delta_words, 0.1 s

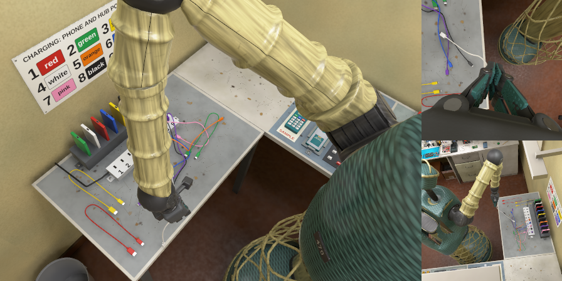R -21 918 323, 23 96 14, 53 -1 -85, 2. Camera 1117, 6 84 53, 100 -7 0

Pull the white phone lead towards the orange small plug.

R left 2 up 27 away 21 tipnear 3 ccw 15 tipleft 4 close 2
